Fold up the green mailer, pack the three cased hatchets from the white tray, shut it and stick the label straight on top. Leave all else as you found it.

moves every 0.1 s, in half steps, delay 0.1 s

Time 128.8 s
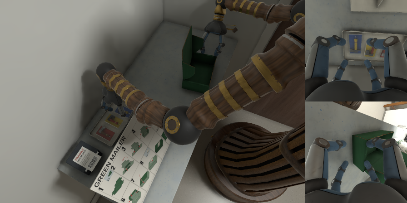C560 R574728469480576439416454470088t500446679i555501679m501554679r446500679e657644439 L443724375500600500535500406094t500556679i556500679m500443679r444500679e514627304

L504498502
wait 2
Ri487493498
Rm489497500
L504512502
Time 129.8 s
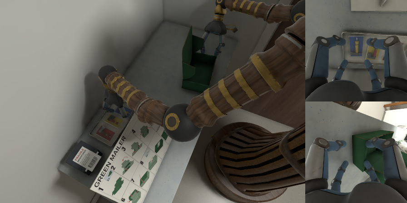C560 R574727469480576439416454470088t500446679i553499679m500554679r446500679e657644439 L444731376501600500534500406094t500556679i556500679m500443679r444500679e515628307

L502534501
L503522499
Ri491495498 L503508499
Ri491495499
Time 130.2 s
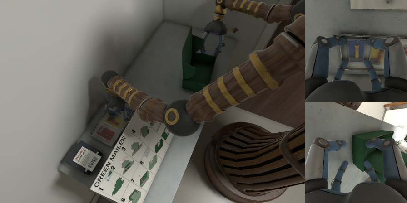C560 R574727469480577439416454470088t500446679i553499678m500554679r446500679e657644439 L444739377501600500534500406094t500556679i555501679m500443679r444500679e515630311

Li502499500
Rm488497500 Lt500494500i496499500m500505500r504500500
Ri492496499
Lt500494500m500505500r504500500
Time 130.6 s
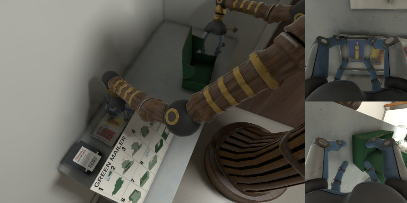C560 R574727469480577439416454470088t500446679i553499679m500554679r446500679e657644439 L444739377500600500534500406091t500555679i555500679m500444679r445500679e515630311

Lt500498500i500501500m500505500r504500500
Lt500500499i501501500m500501500r504500500
Lt500497499i497501499m500503499r502500499
Lt500492498i490500498m500508498r507500498
Ri492496499m488497500 Lt500489497i484500496m500514496r512500497
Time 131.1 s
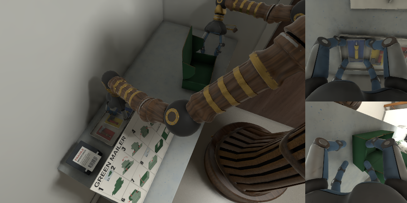C560 R574728469480577439416454470088t500446679i553500679m500554679r446500679e657644439 L444739377500600500534500406082t500550679i553500679m500448679r449500678e515630311

L503486499t500489497i484500496m499515496r514500497
L503462499i485503496r513498496
L500444500
Ri493496499 L502440501500502500500i486504496
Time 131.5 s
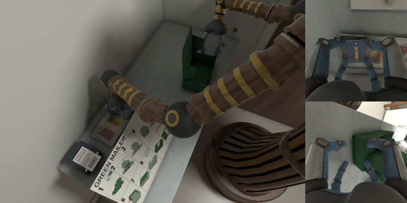C560 R574728469480577439416454470088t500446679i553500679m500554679r446500679e657644439 L444736377500600500534500406076t500547678i550498678m501452678r451502678e515629309

L503454499r511496497
L502478501
L502494501i486505496m497512496
Ri493496499
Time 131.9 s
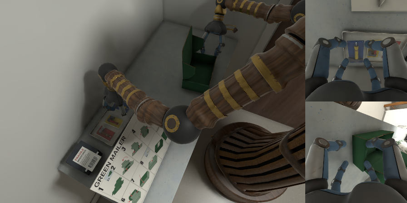C560 R574728469479577439416454470088t500446679i553500679m500554679r446500679e657644439 L444726377500600500533500406076t500547678i550498678m502452678r451501678e514627304

hold
L510482515
Ri493497499 L522450544i486506496m496512497r511495497e494496511
L550444559e502504508
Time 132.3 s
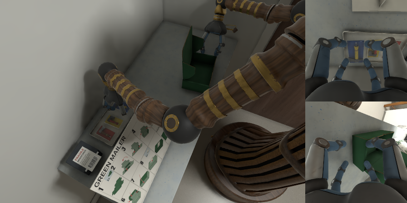C560 R574728469479577439416454470088t500446679i553500679m500554679r446500679e657644439 L445724379500600500533500406076t500548678i550498678m501452678r451502678e514627305

L588470557499498502500
L614492537500496504500
Ri493496499 L626494516502496505500i486507496r511494497
L626492498504496505500
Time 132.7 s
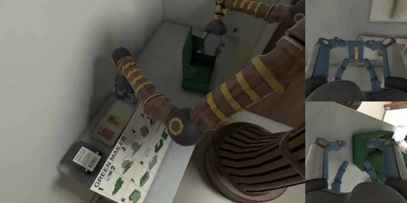C560 R574728469479576439417454470088t500446679i554500679m500554679r446500679e657644439 L461718389498600500535501406076t500547678i550498678m501452678r451501678e519631302

L628492487503496504500
Ri494496500 L628494483501496503500
L630494479501498503500i486508495m495512496
L629494477501498503500
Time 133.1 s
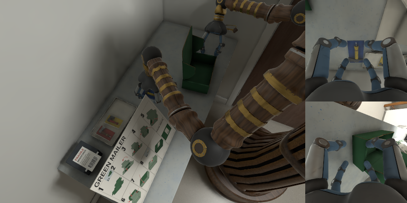C560 R574728469479577439417454470088t500446679i553500679m500554679r446500679e657644439 L489716387493600502538505408076t500548678i550498678m502451678r451501678e536640291

L627496476502496501500e554508452
L627498476500496500500e544500456
Rm491497500 L628498478499498502500i486508496m494511496r511493496e539498462
Ri494496499 L628498485501498503500e534500471
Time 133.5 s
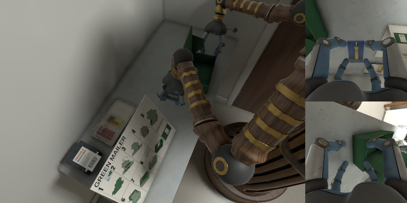C560 R574728469480577439416454470088t500446679i554500679m498554679r446500679e657644440 L517715383490599504540508409076t500548678i550499678m502452678r451501678e549642279

L630500495501496503500e529506484
Rm492497500 L628500512501496503500e526516507
L623498533501498503500e523528533
L610498557499498502500i486509496m493512497r511493497e525544563
